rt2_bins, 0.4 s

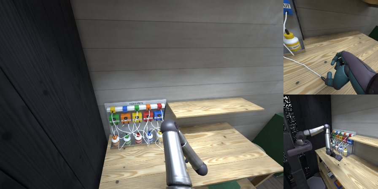R 445 -283 139, 33 30 -90, 67 -75 0, 13, tips 17 27 107, 18 67 108, 6 44 74, -10 40 66, -21 39 60. Base. Camera 34 140 1011, 87 -11 -47, -13 -99 0

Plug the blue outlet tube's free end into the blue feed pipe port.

0 125 129 110 125 127 116 221 128 128 128 128 128 128 128 128 128 128 128 128 128 128 128 128 128 128
